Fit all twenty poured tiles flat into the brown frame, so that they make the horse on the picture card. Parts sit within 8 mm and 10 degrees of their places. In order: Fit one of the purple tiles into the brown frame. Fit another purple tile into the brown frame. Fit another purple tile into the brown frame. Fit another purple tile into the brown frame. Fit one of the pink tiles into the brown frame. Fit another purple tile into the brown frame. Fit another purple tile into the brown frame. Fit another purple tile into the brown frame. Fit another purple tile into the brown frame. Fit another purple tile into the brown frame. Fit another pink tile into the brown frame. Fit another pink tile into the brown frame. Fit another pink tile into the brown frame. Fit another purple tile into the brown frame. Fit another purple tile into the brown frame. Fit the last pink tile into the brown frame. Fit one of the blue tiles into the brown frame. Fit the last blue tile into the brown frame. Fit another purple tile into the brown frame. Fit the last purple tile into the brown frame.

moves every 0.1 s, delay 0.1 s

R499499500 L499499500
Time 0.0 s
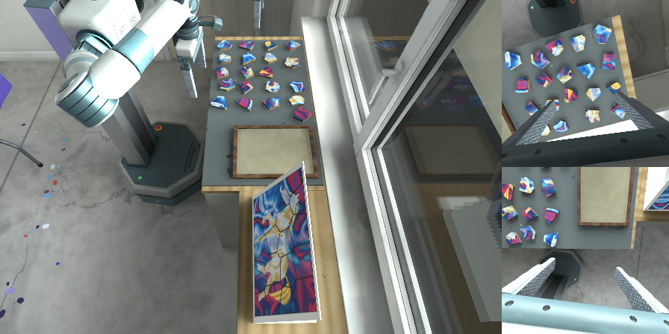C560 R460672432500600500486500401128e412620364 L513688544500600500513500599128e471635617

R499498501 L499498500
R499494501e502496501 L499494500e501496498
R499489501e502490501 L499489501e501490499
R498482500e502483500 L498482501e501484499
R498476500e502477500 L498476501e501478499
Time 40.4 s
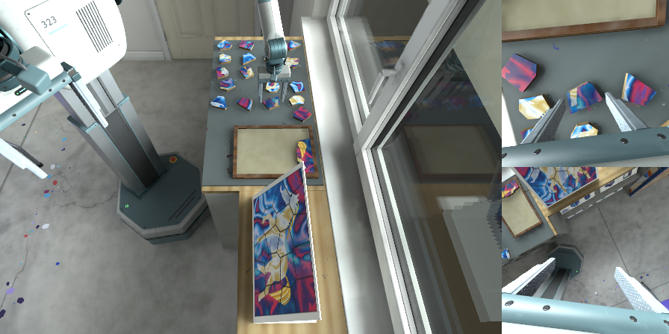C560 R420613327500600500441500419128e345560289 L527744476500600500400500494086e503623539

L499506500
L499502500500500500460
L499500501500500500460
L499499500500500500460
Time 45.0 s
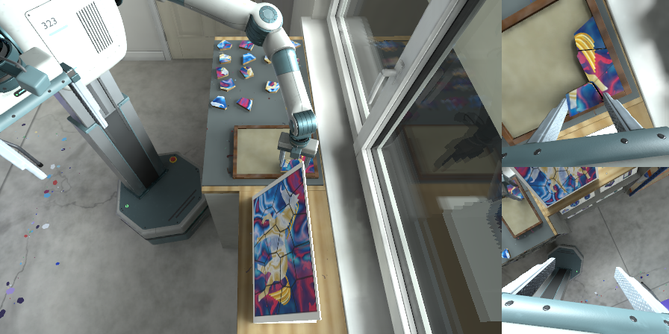C560 R420613326500600500441500419128e345561289 L544740388500600500595500470076e514641461

L500504500
L501504500
L502503501
L501502501
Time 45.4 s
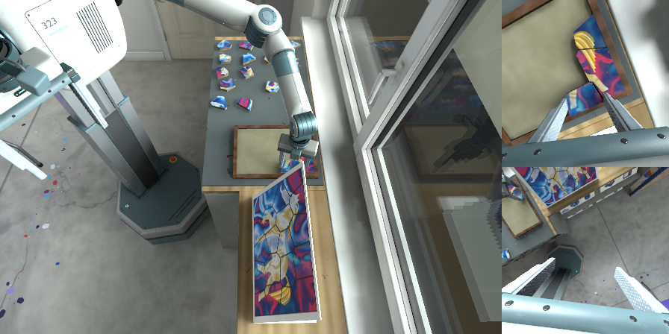C560 R420613326500600500441500419128e345561289 L544742388500600500596500470076e513642460

L501501501
hold
hold
hold
hold
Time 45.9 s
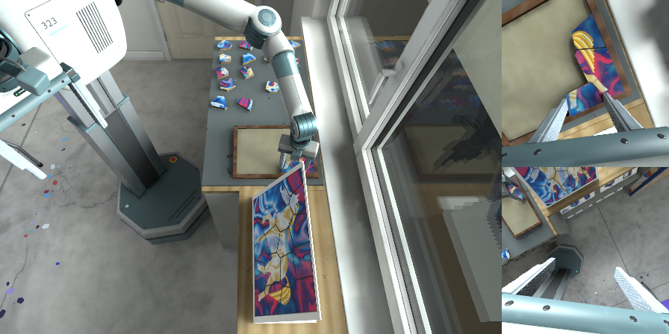C560 R420613326500600500441500419128e345561289 L545743388500600500596500470076e513642460

hold
L499501501
hold
L499501501500500500510
L499501501500500501508
hold
L499501502
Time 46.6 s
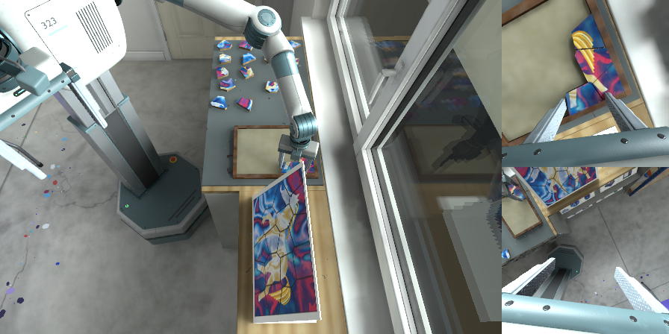C560 R420613326500600500441500419128e345561289 L545743388501600500596499470084e513642460

L499500502
L499495503
L499488508500501500500e504491505
L500482523500504500500
L502479541500506500500
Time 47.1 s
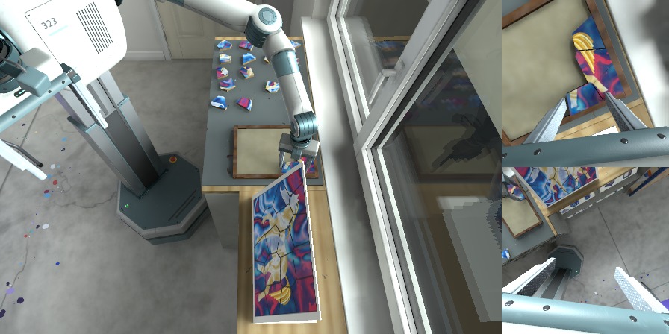C560 R420613326500600500441500419128e345560289 L545740390500600500595500469084e514640463

L502483560500509500500
L503488574500511501500
L503492581500513501500
L504494583500513501503
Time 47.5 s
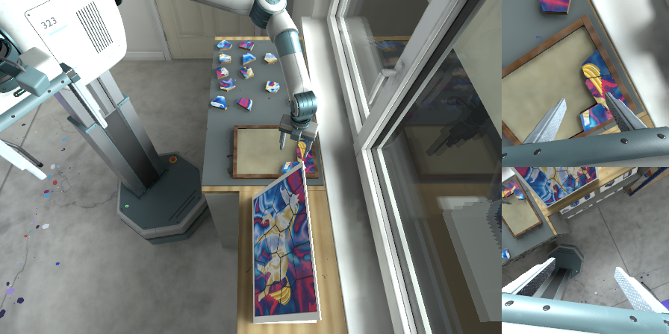C560 R420613326500600500441500419128e345560289 L546736410501600500591499459084e517635484

L503495584500513501500
L503495584500513500500
L503495584500513500500e489485566
L503495584500513500500
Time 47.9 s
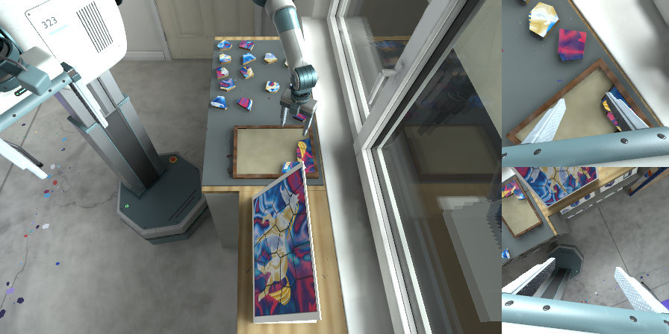C560 R420613326500600500441500419128e345560289 L548735434501600500585499447087e516632502

L503495583500513501500
L503497583500513501500
L503498583500513501500
L503499584500513500500
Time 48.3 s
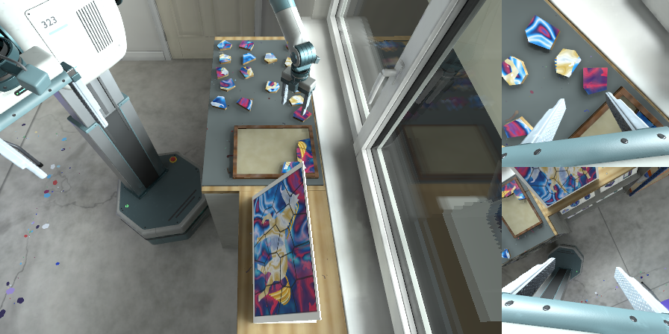C560 R420613327500600500441500419128e345560289 L550734460500600499577500436087e511627523

L504500584500513500500
L504501584500513500500
L503503583501513500500
L504503582501513499500
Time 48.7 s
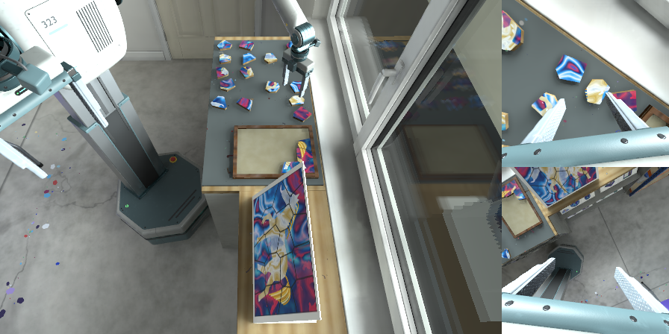C560 R420613327500600500441500419128e345560289 L551734487500600499566500425087e503624540

L503503583501513500500
L504503583500513500500
L503503584500512500500
L504504582500512499500
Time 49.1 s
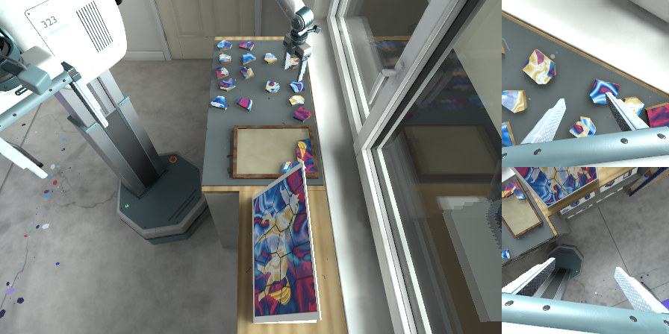C560 R420613327500600500441500419128e345560289 L554736516499600499553500415087e493620553

L503506577500512499500
L503509568500511499500
L502511550501508499500
L501513531501505500500
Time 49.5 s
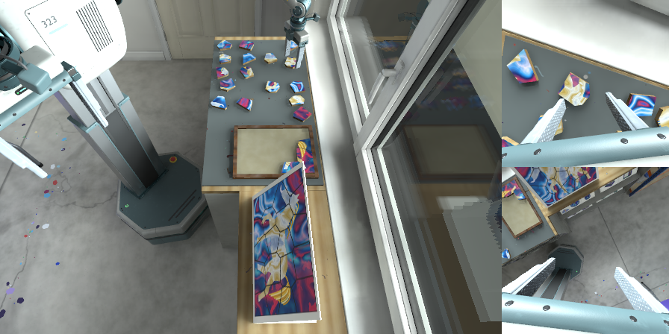C560 R420613327500600500441500419128e345560289 L555739539500600499543499410087e489620558

L500510515
hold
hold
hold
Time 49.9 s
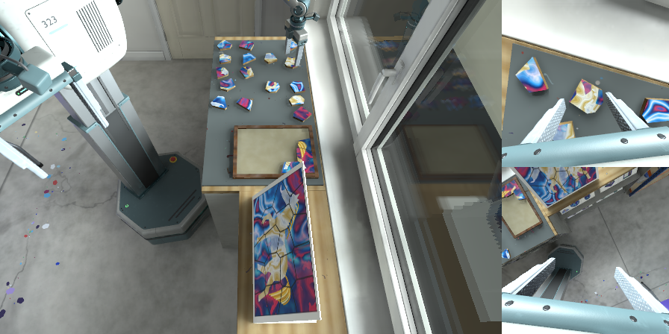C560 R420613327500600500441500419128e345561289 L556742543499600500541500409087e490621557

hold
hold
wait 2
L498498499
L498498498
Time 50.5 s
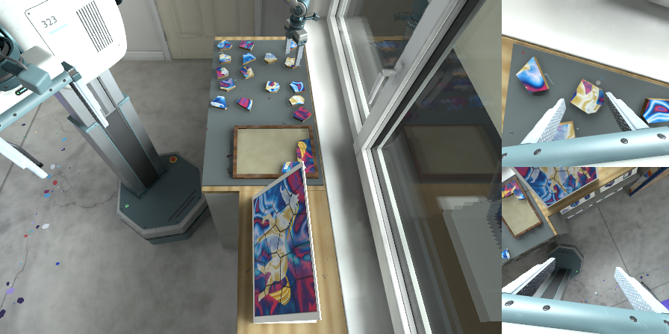C560 R420613327500600500441500419128e345560289 L555742543499600500541500409087e490621557

hold
L498498499
hold
hold
L499504500
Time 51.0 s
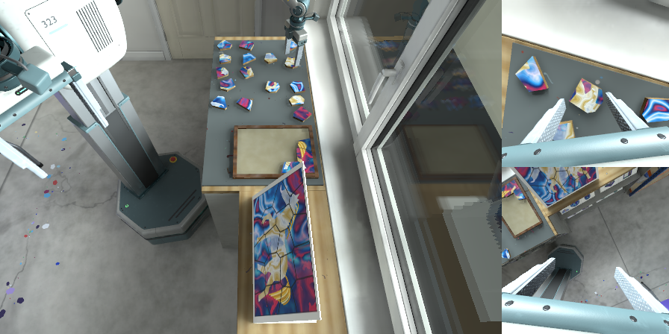C560 R420613327500600500441500419128e345560289 L555742542499600500541500409087e490621557

L500510501e506504492
L500512500
L500509499
L499505499
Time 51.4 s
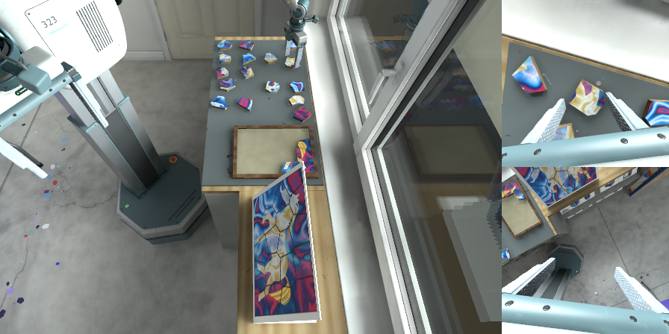C560 R420613327500600500441500419128e345561289 L555745543499600500541500409087e491622555

L498502500500500499460
L498500501500500499460
L498499501500500499460
L498499501500500500490
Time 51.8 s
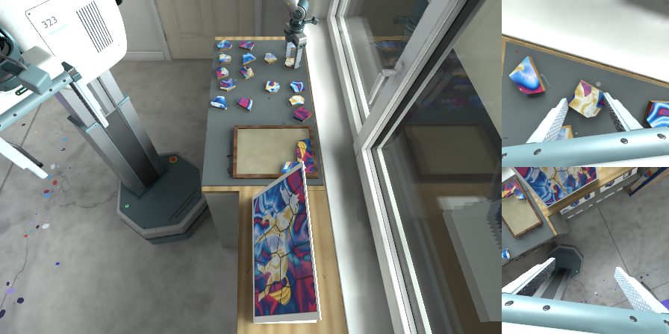C560 R420613327500600500441500419128e345561289 L555746543500600500541500409076e492623555

L499497500500500500490
L499491498500500500490
L499483494500501500500
L497475478500506500500
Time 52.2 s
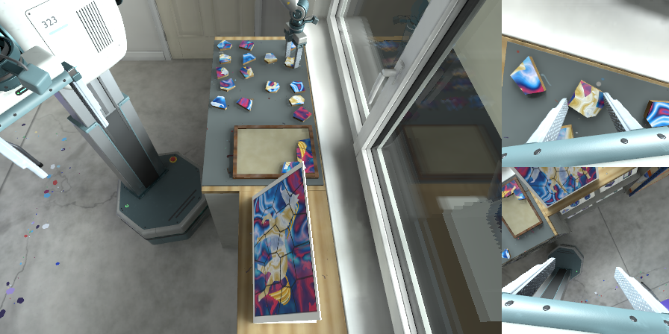C560 R420613327500600500441500419128e345561289 L555745543500600500541500409076e492622555

L495471459500511500500
L493475438500517500500
L492481424500520500500
L491488416500523500500
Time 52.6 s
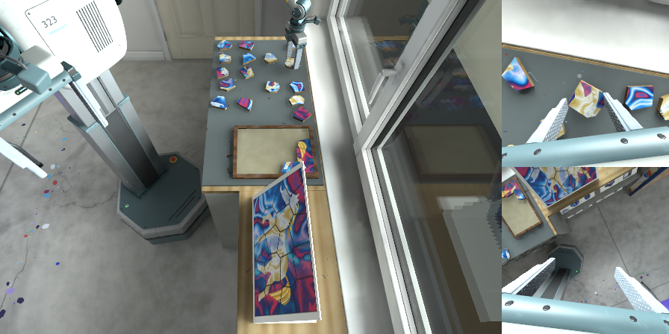C560 R420613327500600500441500419128e345561289 L554737530500600500529500404076e490619557

L492491412500524500500
L491492412500524500500e526506468
L491492412499524500500e528508463
L490493412499524500500e529508459
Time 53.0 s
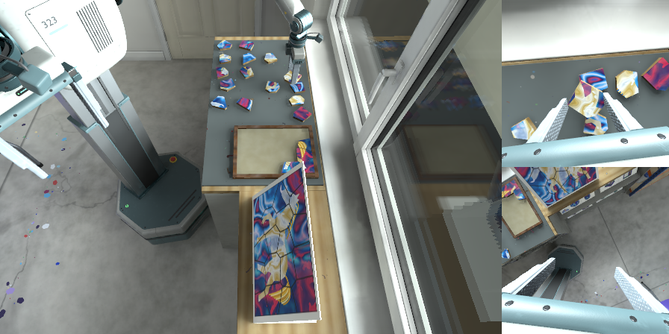C560 R420613327500600500441500419128e345560289 L551735498500600500500500400076e498621547

L490495412499524500500
L490497411499524500500
L490498411500524500500
L491500411500524500500
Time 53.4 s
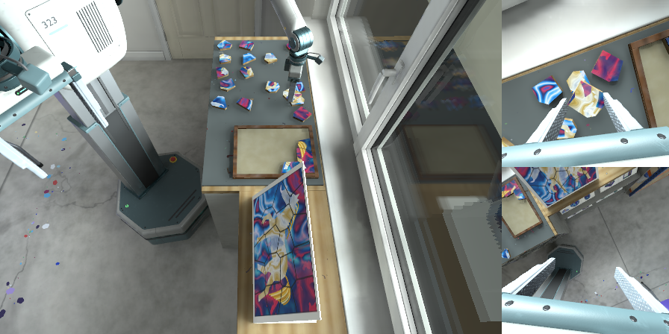C560 R420613327500600500441500419128e345561289 L548734470500600500474500403076e507625533

L491501411500524499500
L490502411499524499500e524512431
L490503412499524499500
L491503412500524499500
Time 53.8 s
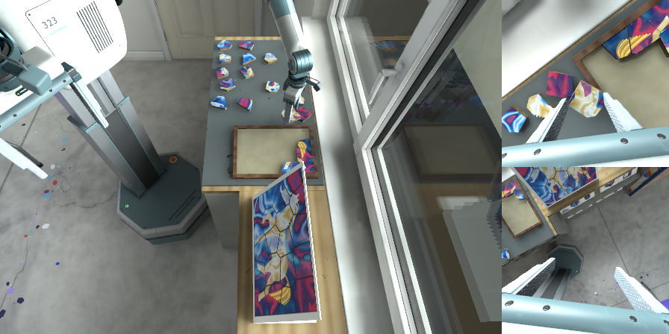C560 R420613327500600500441500419128e345561289 L546735442500600500449500414076e515629512

L491503412500524500500
L491504416500523500500
L491505424499521500500
L493508442499516499500
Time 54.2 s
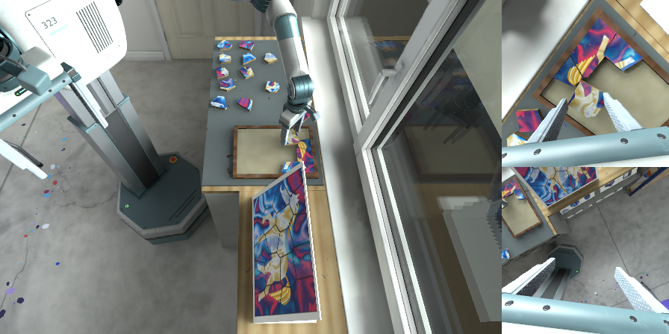C560 R420613326500600500441500419128e345560289 L543737415499600500429500430076e518633488

L495509462499510499500
L497507481
L498503492
hold
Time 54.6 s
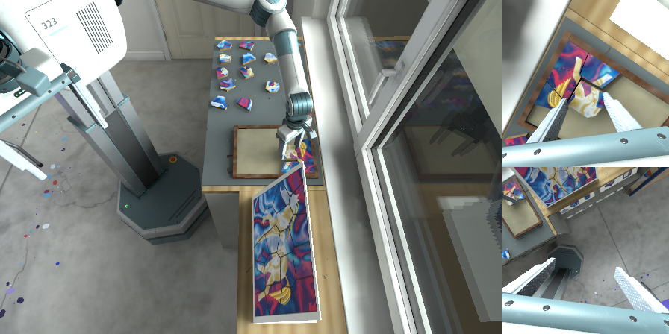C560 R420613326500600500441500419128e345560289 L542739405500600500423500436076e517636480

L499499500500501500500
hold
hold
hold
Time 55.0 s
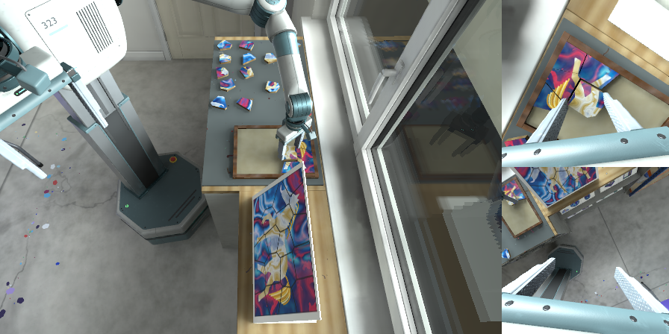C560 R420613326500600500441500419128e345561289 L542739405500600500423500437076e517636479

hold
hold
L500499502
hold
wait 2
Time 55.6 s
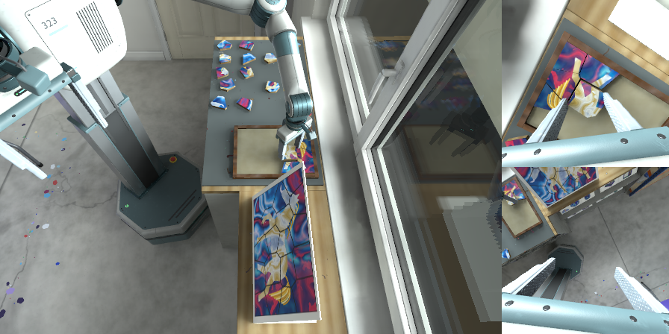C560 R420613326500600500441500419128e345561289 L542739405500600500423500437076e517636479

L500502502
L500504502
L500506501
L499506500
L499505500
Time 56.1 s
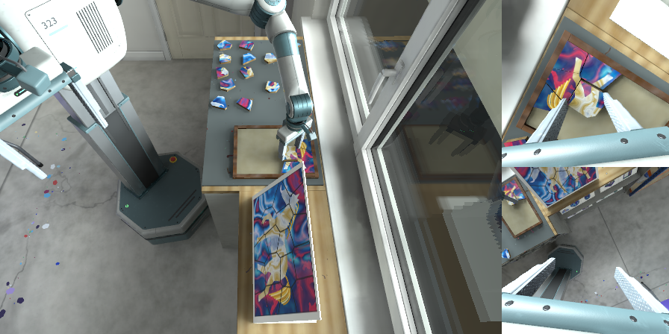C560 R420613326500600500441500419128e345561289 L542741405500600500423500437076e517637478

L499504500
L500503500
L500502500
hold
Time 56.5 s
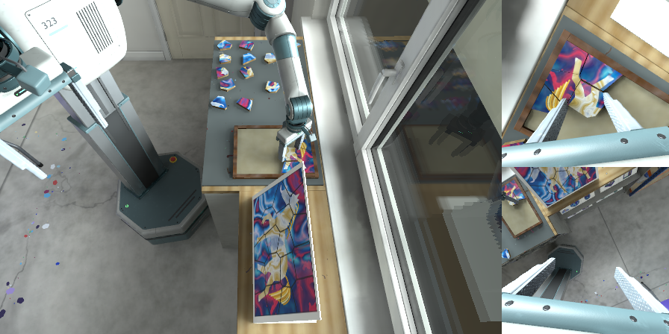C560 R420613326500600500441500419128e345561289 L542743405500600500423500437076e517638478

hold
hold
L500500500500500500510
L500500500500500500509
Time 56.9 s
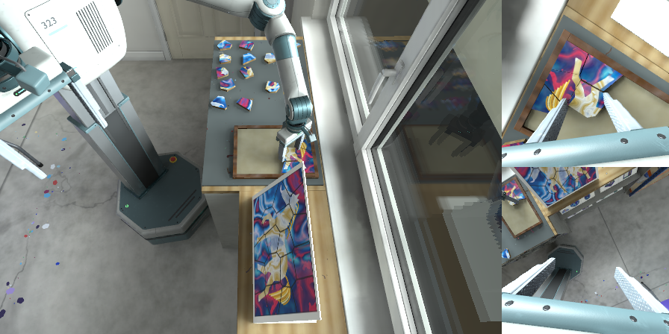C560 R420613326500600500441500419128e345561289 L543743405500600500423500437076e516638477

hold
hold
L499499501
L500494502499502500500
L501488506499504500500
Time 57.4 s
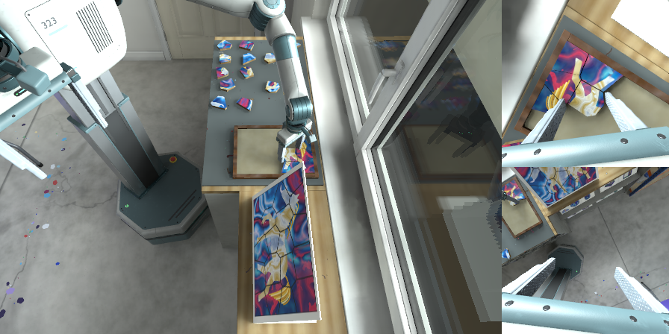C560 R420613326500600500441500419128e345561289 L543743405500600500423500437085e516638477

L505482519499515500500
L510479536500527500494
L515481553500540500500
L519485564500549500489e501483547
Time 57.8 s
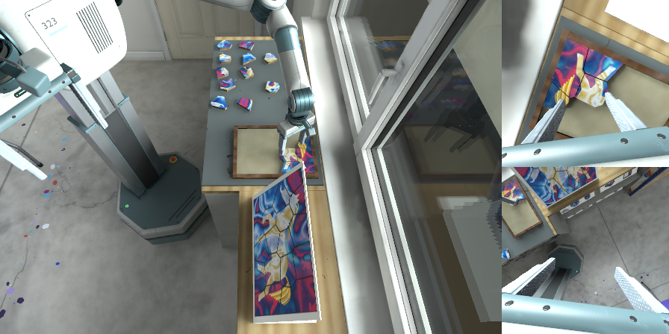C560 R420613326500600500441500419128e345561289 L546737414501600500410500457079e518633487

L521491570500555501500
L523496573500557500495
L523501573500558500500
L522504572500557500500
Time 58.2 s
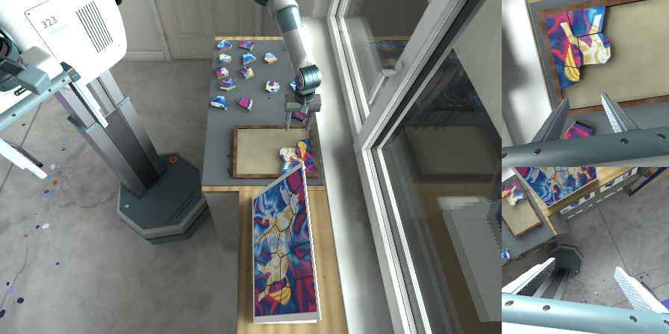C560 R420613327500600500441500419128e345560289 L552735433500600500400500509069e517630499

L521508568501554500500
L518512560501548500500
L513514544500535500500
L508514527500522500500
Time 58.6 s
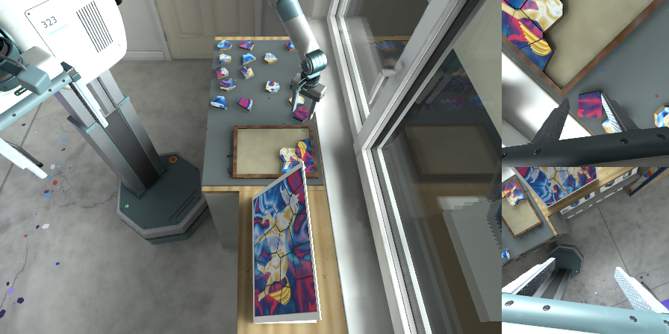C560 R420613327500600500441500419128e345560289 L560739455500600500424500565069e514629514

L503510513
hold
L499501502
hold
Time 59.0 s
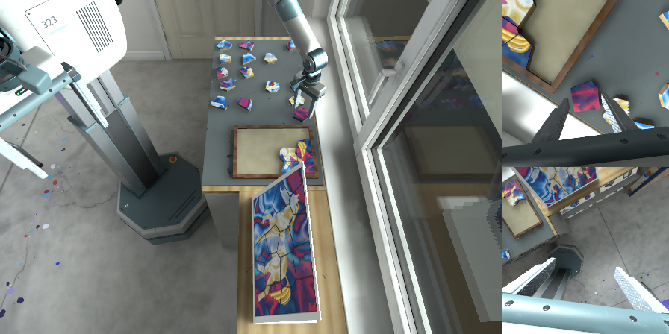C560 R420613326500600500441500419128e345560289 L561742459500600500430500572069e513631515

hold
hold
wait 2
L499499499
hold
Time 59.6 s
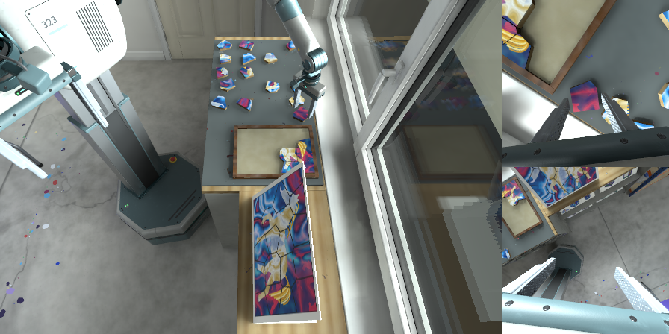C560 R420613327500600500441500419128e345560289 L561742459500600500430500572069e513631515

hold
L498499499
hold
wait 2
L499504500
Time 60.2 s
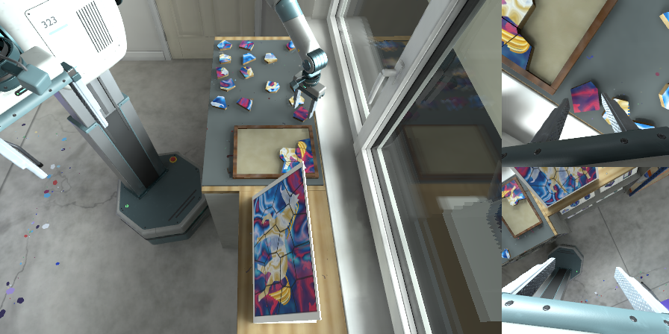C560 R420613327500600500441500419128e345560289 L561742458500600500430500572069e513631515

L499510499
L499512499
L499510499
L499506500
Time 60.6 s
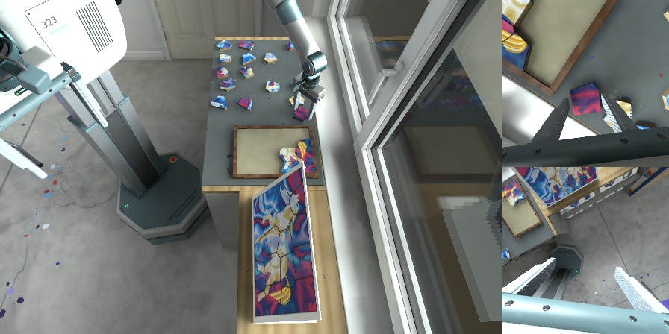C560 R420613327500600500441500419128e345560289 L561745458499600500430500572069e513633513

L499502500500500499460
L499500500500500499460
L499499500500500500460
L499499501500500500490
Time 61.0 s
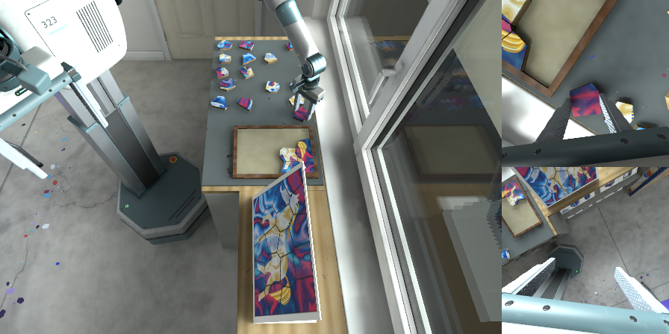C560 R420613327500600500441500419128e345560289 L561746458500600500430500572059e513633513

L499498501500500500490
L499493500500500500490
L498486498500497500500
L497476487500489500500e505487495
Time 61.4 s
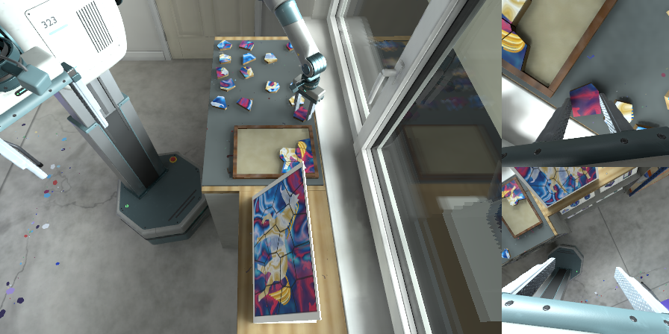C560 R420613327500600500441500419128e345560289 L561745458500600500430500571059e513632514

L495470473500477500500
L492473456500464500500
L491481445500454500500
L491493442500452500500
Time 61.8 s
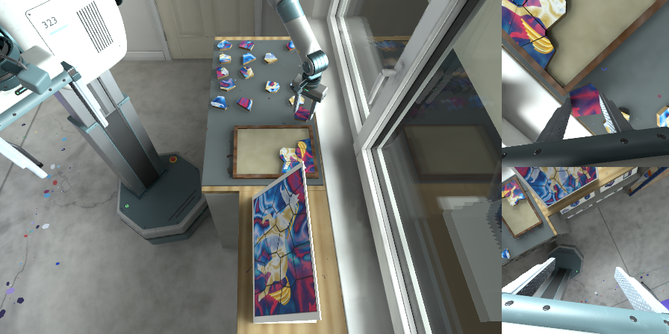C560 R420613327500600500441500419128e345561289 L559737447500600500411500545059e516629509

L492501446500455500500
L493506459500465500500
L495509473500477500500
L496507487500487499500
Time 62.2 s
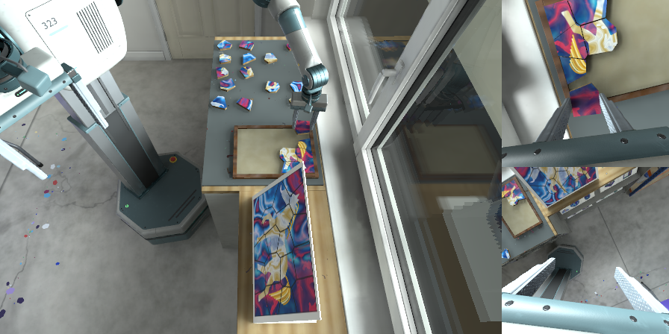C560 R420613326500600500441500419128e345561289 L557738432500600500400500504059e517632497

hold
hold
L499499500
hold
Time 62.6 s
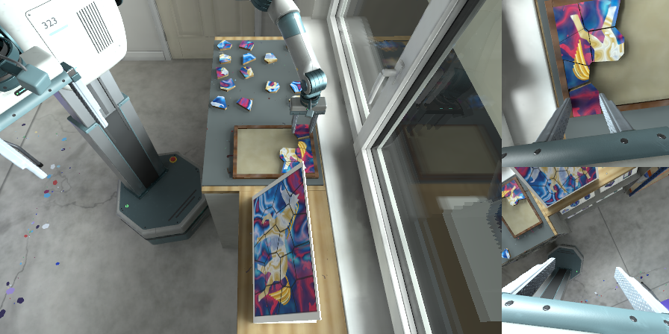C560 R420613327500600500441500419128e345561289 L557739431500600500400500499059e517632496

hold
L500502499
L500504499
L499506499
L499505500
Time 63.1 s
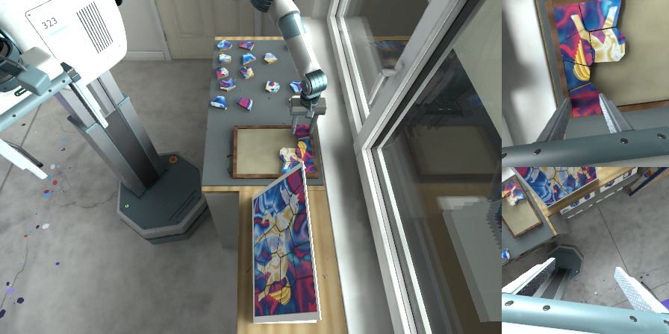C560 R420613326500600500441500419128e345561289 L557740430500600500400500499059e517633495

L500504500
L502504500
L502504500
L502504500
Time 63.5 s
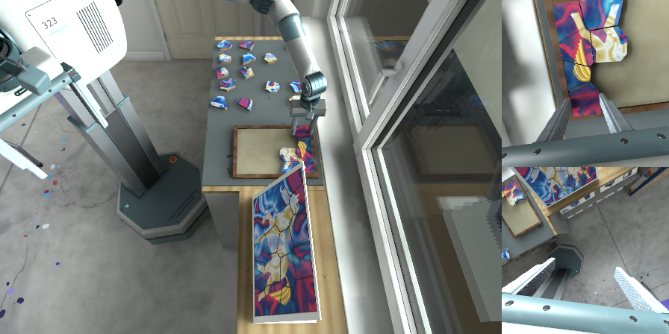C560 R420613326500600500441500419128e345561289 L557742430500600500400500499059e517634494

L501504500
L500503500
hold
L499500501
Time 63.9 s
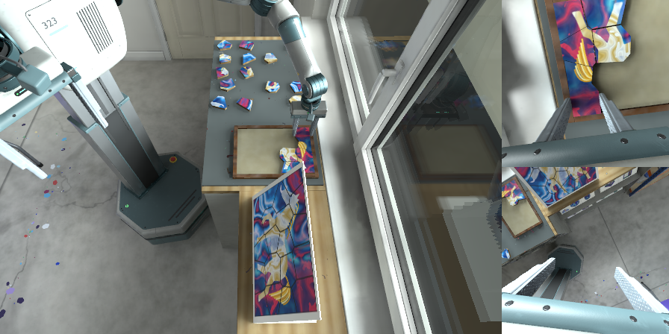C560 R420613326500600500441500419128e345561289 L558744430500600500400500499059e517635493

hold
hold
L499500501500500500510
L499500501500500500509
hold
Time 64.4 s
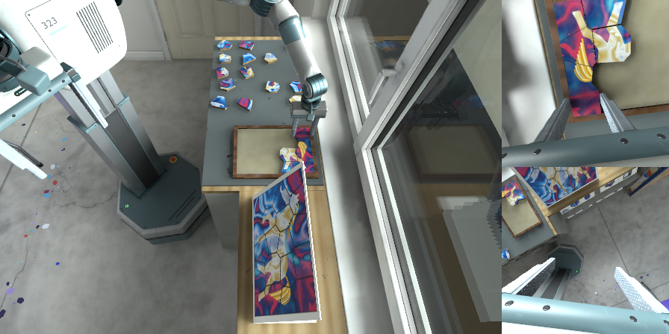C560 R420613326500600500441500419128e345561289 L558744430500600500400500499069e517635493

hold
L499495501
L498489502
L493483511500498500500
L484478525500495500500
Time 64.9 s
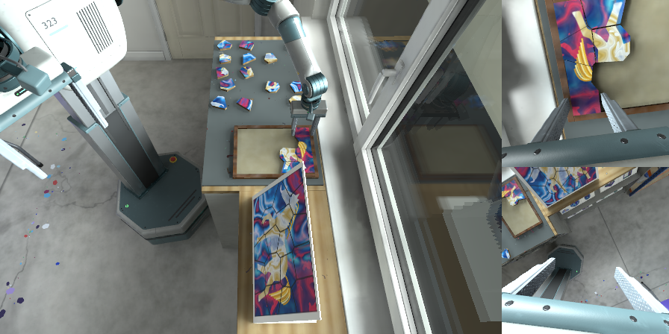C560 R420613326500600500441500419128e345561289 L558742431500600500400500499068e517634495

L472480542500493500500
L463484557500491500500e490480561
L457489565500489501506
L455493569500488501500
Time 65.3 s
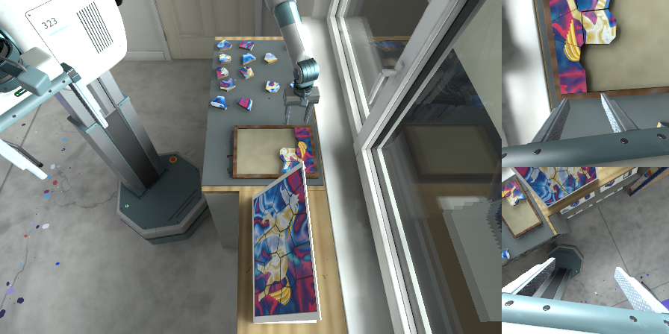C560 R420613327500600500441500419128e345560289 L548736446501600500401501490074e514628514

L454495570500488501500
L454495570500488501500
L453495570500488501500
L453494570500488501500
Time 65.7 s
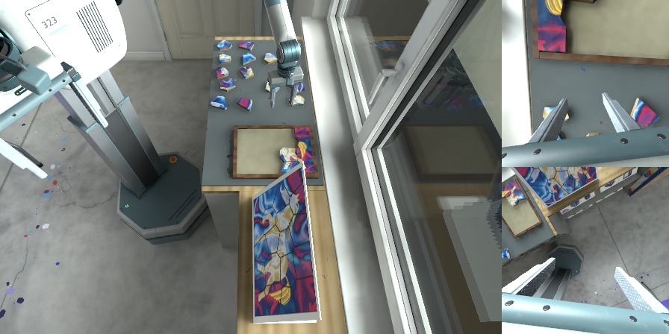C560 R420613327500600500441500419128e345561289 L534735469501600500403501476074e505624536

L453495570500488501503
L453496571500487501500
L453497570500487501500
L453497570500488500500
